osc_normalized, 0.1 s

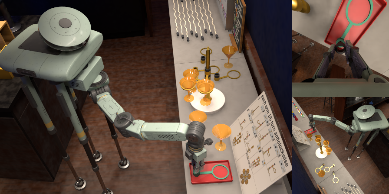R 852 -245 936, 0 0 -100, 80 -60 0, 28. Base. Camera 1097 -1020 2209, -35 62 -70, 91 38 -12

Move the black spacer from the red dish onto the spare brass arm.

[0.000, -0.002, 0.004, 0.000, 0.000, 0.000, 1.00, 0.000, 0.000, 0.000]
